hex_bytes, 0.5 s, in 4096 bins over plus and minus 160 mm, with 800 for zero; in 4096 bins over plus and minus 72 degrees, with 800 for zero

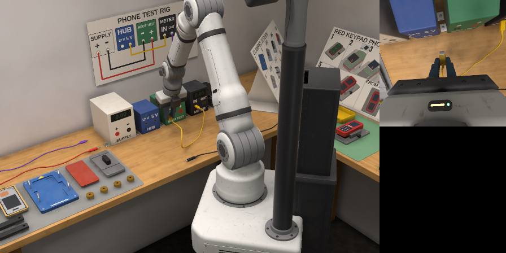R -116 885 1625, -13 96 24, 86 -1 51, 15. Base. Camera 976, -2 50 87, 100 4 0

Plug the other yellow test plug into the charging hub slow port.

92372CA158228627B2FF7800800800
